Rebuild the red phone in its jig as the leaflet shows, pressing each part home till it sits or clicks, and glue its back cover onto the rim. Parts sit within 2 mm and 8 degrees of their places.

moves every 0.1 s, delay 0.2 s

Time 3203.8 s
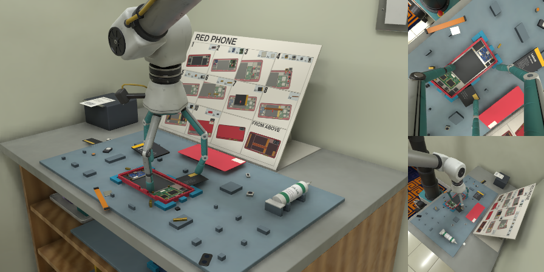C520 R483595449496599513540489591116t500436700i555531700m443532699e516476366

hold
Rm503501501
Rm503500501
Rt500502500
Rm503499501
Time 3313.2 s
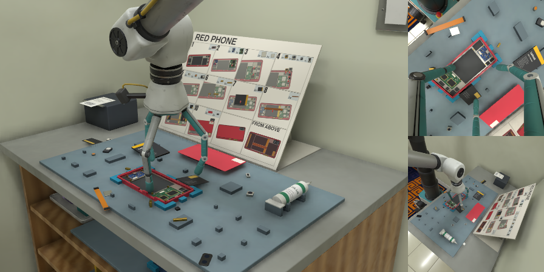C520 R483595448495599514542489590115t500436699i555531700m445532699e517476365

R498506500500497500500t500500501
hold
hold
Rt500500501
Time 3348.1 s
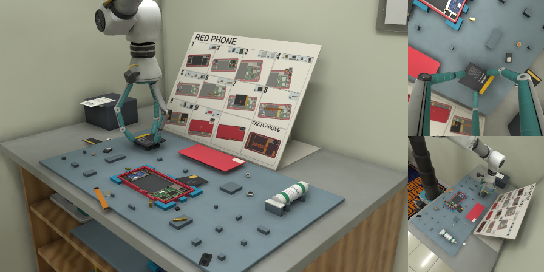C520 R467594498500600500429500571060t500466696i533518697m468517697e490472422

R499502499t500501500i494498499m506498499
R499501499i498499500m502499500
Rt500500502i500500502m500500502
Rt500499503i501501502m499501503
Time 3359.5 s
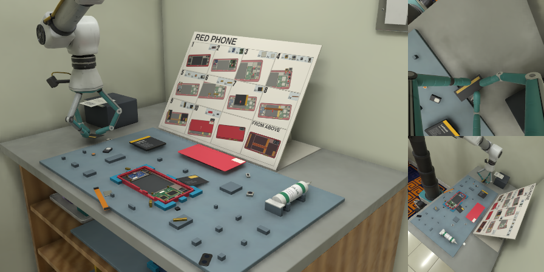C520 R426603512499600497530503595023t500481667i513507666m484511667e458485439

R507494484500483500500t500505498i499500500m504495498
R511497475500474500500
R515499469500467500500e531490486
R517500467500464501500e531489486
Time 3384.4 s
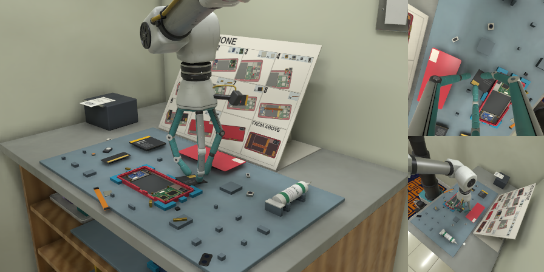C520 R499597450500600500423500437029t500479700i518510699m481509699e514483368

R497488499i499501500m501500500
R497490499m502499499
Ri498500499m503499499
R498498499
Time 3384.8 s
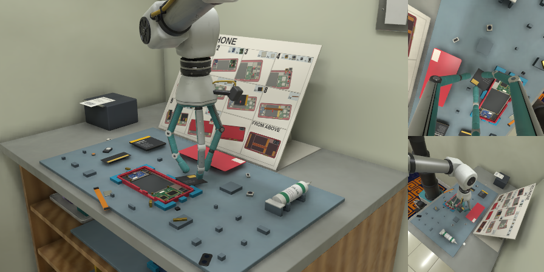C520 R499594450500600500423500437033t500479700i520511700m479512700e515482367

Rm501500500
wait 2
R498501500499501498500t500495500i505503500m496502500
R498501500498501496500t500489500i510505500m491505500
R499501501496501492500t500485500i513508500m487508500
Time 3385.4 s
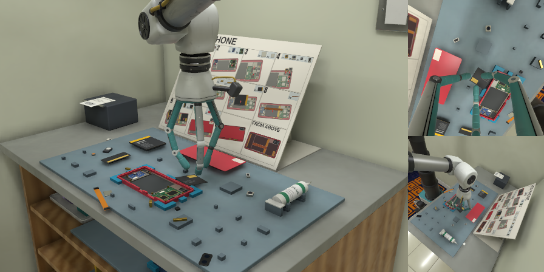C520 R499592450500600500422500437030t500479700i518511699m481511700e515482366

R499501501495501489500t500484500i514508500m486508500
R500502501495501488500
R499502501495502488500m495503500
R499502500496501491500
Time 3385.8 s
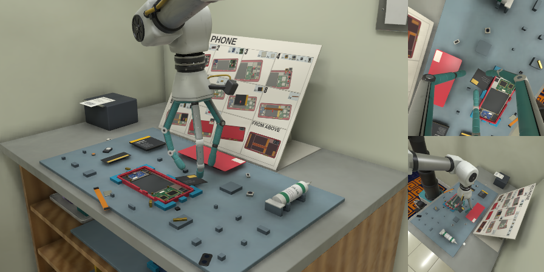C520 R499593450507600497422504438062t500462700i532519699m468519700e514482370

R499501501498501494500
hold
hold
R498501499499500499500
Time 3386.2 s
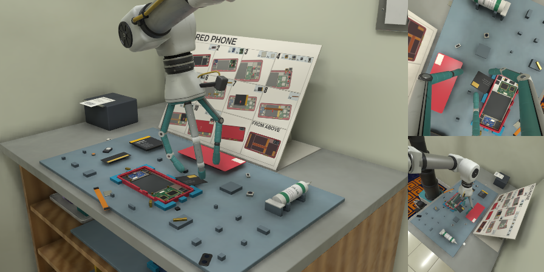C520 R500593450518598492422509438072t500457700i537521699m463521700e513484375

hold
hold
hold
hold
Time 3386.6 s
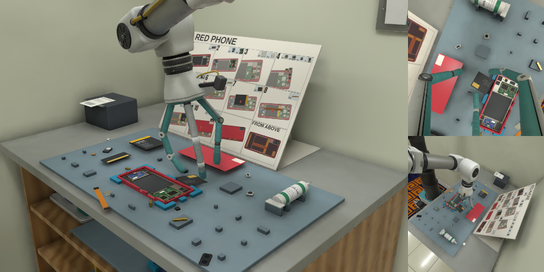C520 R500593450519598492422510439072t500457700i537521699m463521700e513484376

hold
R499502499
R499504499
R498506499
R498506499
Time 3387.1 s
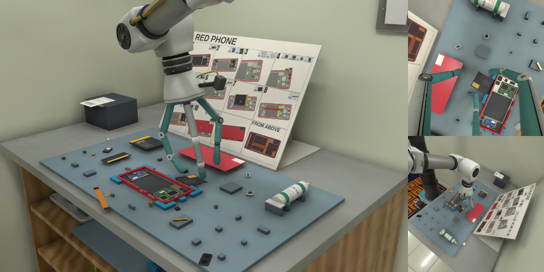C520 R500593450519598492422510439072t500457700i537521699m463521700e513484376

R500505498
R503503497
R505501496
R506501496
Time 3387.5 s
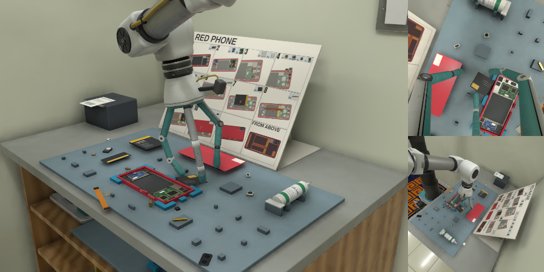C520 R500595449519598491422510439073t500457700i537521699m463521700e512485376

R507501496
R507501496
R508501496
R508501495m505498500
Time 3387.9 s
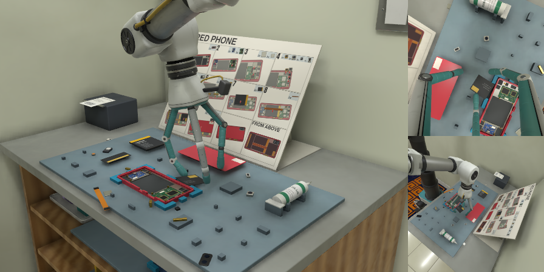C520 R503595449519598492422510439075t500457700i537521699m460523700e513484375

R508502495
R506501495m505499500
R504500497m506500500
Rm508500499
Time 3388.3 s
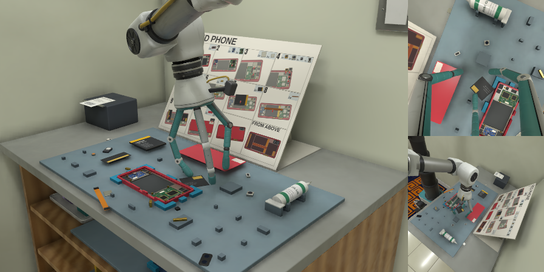C520 R505595448519598492422510439075t500457700i537521699m459521700e513484373

R499500498m509502499
Rm509503499
R497500498m508504500
Rm508505500
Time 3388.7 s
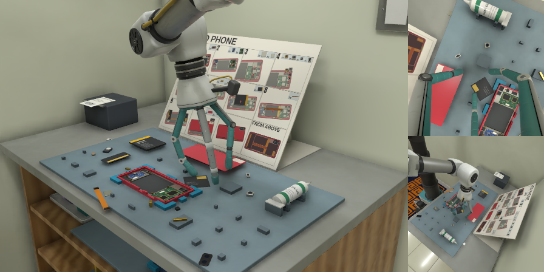C520 R507595448519598492421510439073t500457700i537521699m460518699e513484372

Rm509506500
hold
Rm509507500
R498499497m509507500
R497496497500499501500t500505499i496498500m504504500
R495491496500499502500t500505500m502503500
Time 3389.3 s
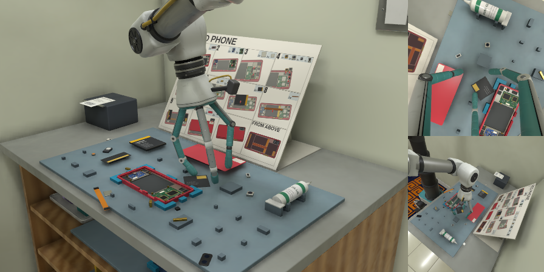C520 R507595448519598492421511439073t500457700i537521699m462519700e513484372

R492489495501499504500t500505500i496498500
R488490495502500507500t500502499i496498499m508499499
R485493496504500510500t500501499
R483494497505500511500
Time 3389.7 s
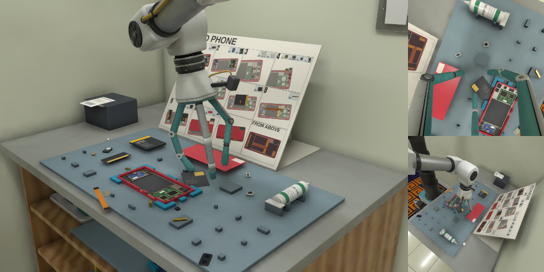C520 R505592447517598493421509439067t500463700i533519699m461519700e514482371

R484495497504499511500
R485496497504499509500
R490497498503500507500t500500501i502501501m500501501
hold
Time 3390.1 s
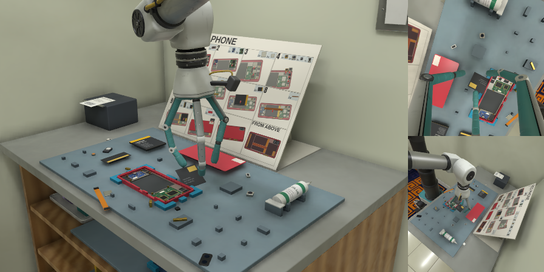C520 R500590446505600498421502439059t500463699i530518698m468518699e515481365

hold
hold
R498500500
hold
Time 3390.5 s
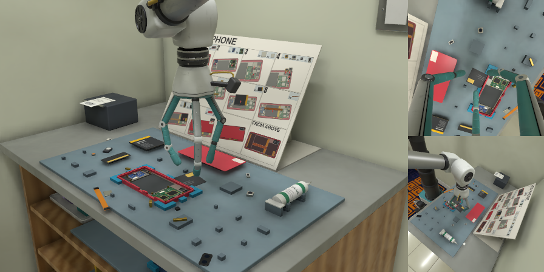C520 R498589446500600500421500439061t500463700i532519699m468518700e516481363

hold
R498501501499500498500t500494500i505502500m495503500
R497503501498499495500i505503500e498501515
R496506502496499491500i504502500
R496509503495499488500
R496510504495500488500
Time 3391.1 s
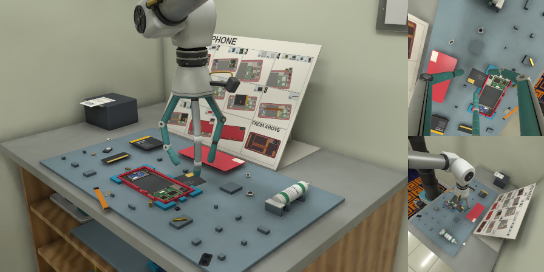C520 R498590446501600499421501439070t500458700i536521699m464521700e516481364

R496509503495500489500
R497506502496500491500
R497504501
R498505501499500496500
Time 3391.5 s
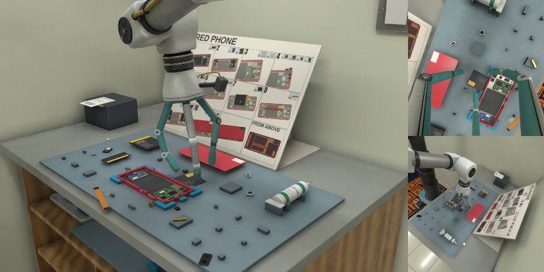C520 R498592447514599494421507439072t500457700i537521699m463521700e514483371

R499506500
R499506500
R499506500500500500500
R501504501
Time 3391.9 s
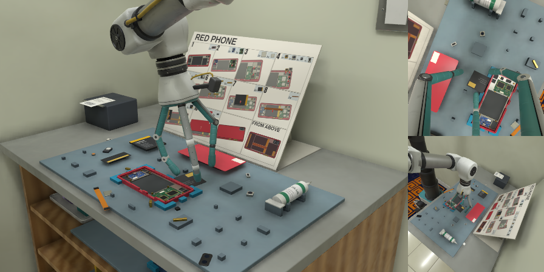C520 R498594448520598492422510438072t500457700i537521699m463521700e513484375

R504502503
R506501504
R507500505
R507500504
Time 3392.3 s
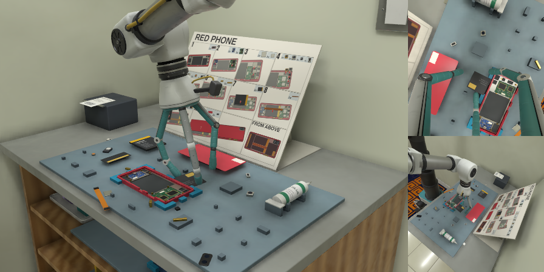C520 R498595448519598492422510438073t500457700i537521699m463522699e512485375

R509500504
R509500503
R509500502
R509501500
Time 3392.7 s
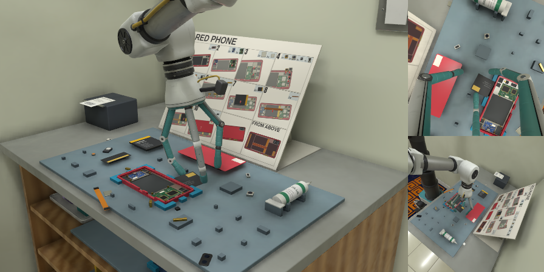C520 R501595450519598492422510438073t500457700i537521699m463522700e512485376

R509501499
R509501499
R509500499
R509500498
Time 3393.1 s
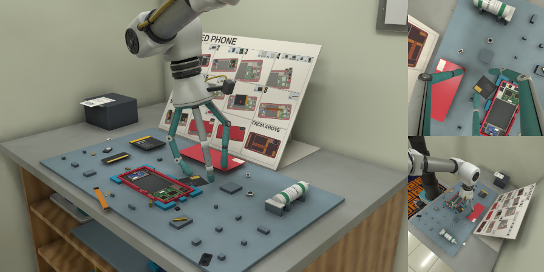C520 R505595450519598492422510438073t500457700i537521699m462522699e513484375

R509500498
R509501497
R509501497
R508500497
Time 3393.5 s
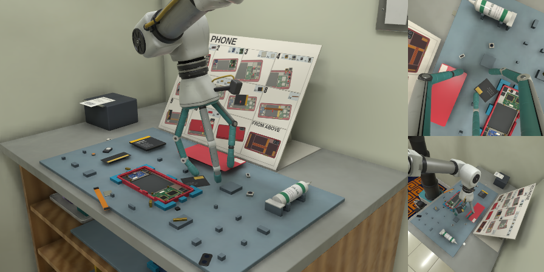C520 R508595450519598492422510438073t500457700i537521699m463522700e513484374

R507500497
R503499498
R500499499
hold
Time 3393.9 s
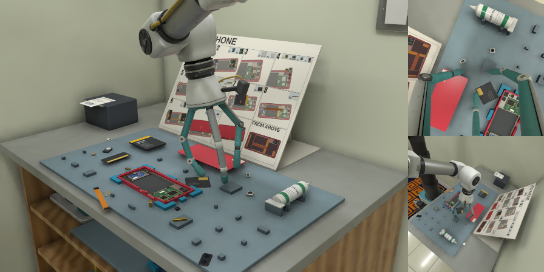C520 R512595449519598492422510438073t500457700i537521699m463522700e513483373

hold
hold
R498499500
R498497500t500503500i498499500m502499500
R497493499t500505500i496498500m504497500
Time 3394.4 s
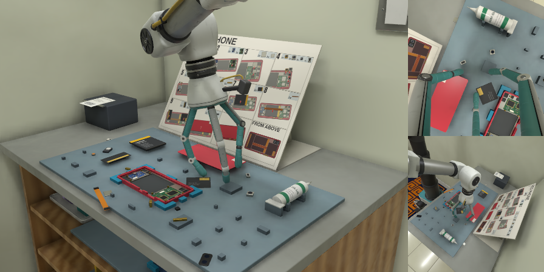C520 R512595449519598492422510438073t500457700i537521699m463522700e514483373

R495489499500500501500t500505500i496498500m504497500
R490489497502500504500
R484491497503500507500t500505499i494497499m506497499
R480494495504500508500t500501500i499499500m501500500
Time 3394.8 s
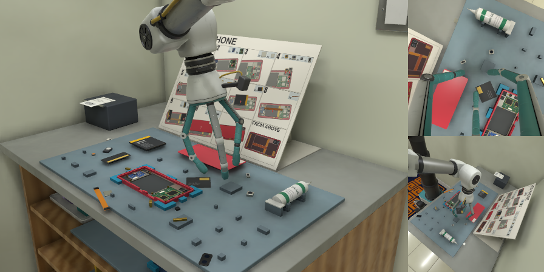C520 R511593449519598492422510438064t500462700i533519699m466519700e514482372

R478495495504500509500t500499500
R478496494503500509500e503495489
R479496495503500509500
R482496496503500508500
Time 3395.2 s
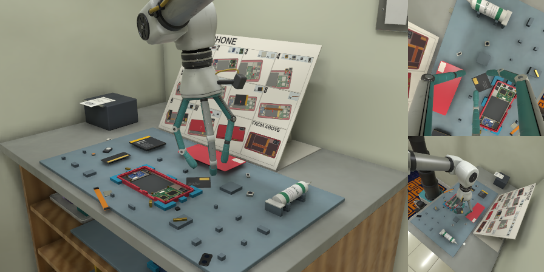C520 R505590448510599496421506438060t500464699i532518699m468518700e515481368

R485497497502500506500
hold
R494499499501500502500
hold
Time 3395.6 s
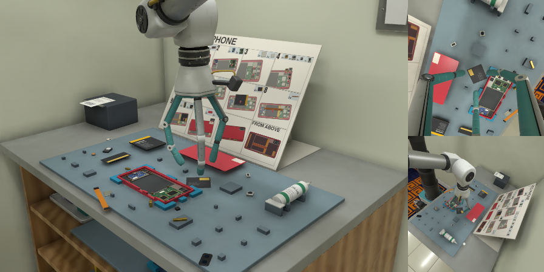C520 R499589447501600499421501439061t500463699i532518699m468519700e516479364

R498500499
hold
hold
hold
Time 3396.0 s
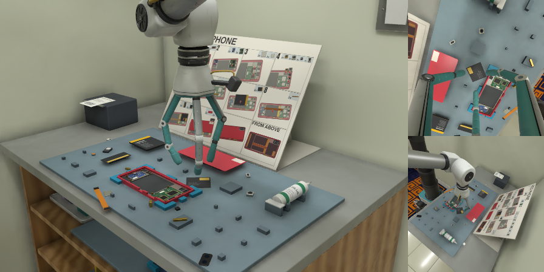C520 R498589447500600500421500439061t500463699i532518699m468519700e516479363

R499493499
R499485499
R499473500
R498466499t500497500i503502500m498501500
R500462495t500492500i507505500m493504500
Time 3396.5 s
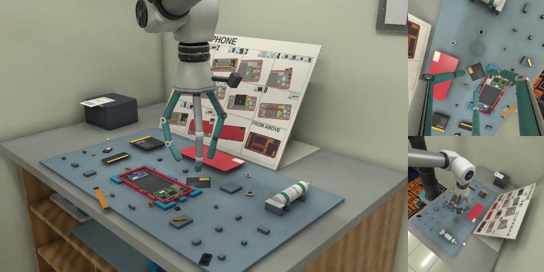C520 R498586446500600500421500439061t500463699i532518699m468519700e516479363

R504461490t500487500i512507500m488507500
R507465483t500489500
R510471480t500494500
R508479481
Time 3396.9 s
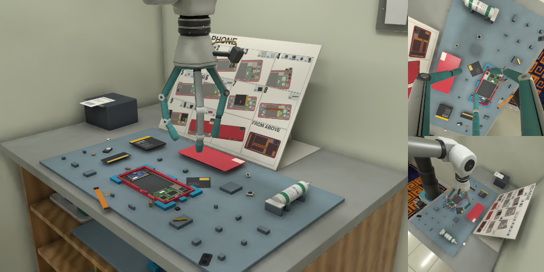C520 R499574445500600501421500439083t500452699i541524699m459524700e518473359

R506486486
R502493492
hold
hold
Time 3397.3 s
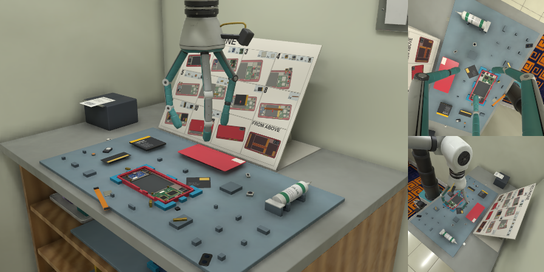C520 R502567439500600500421500439089t500449699i544525699m456525700e518469351

hold
hold
B495499500
B487499500
R498500498 B476498500
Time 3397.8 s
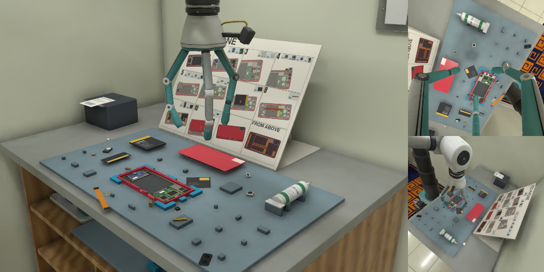C520 R503566439500600500421500439090t500449699i544525699m456525700e518469351

B467497499
B458496500
B451495501
B443494502
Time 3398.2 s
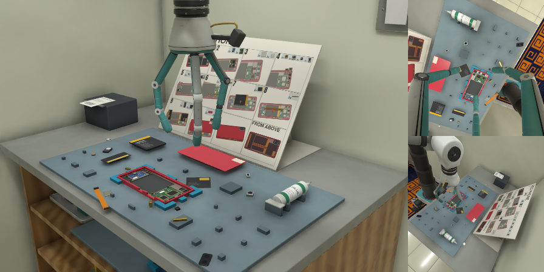C520 R497566429500600500421500439090t500449699i544525699m456525700e514468342

B438494501
B433494501
B430493500
B427493501
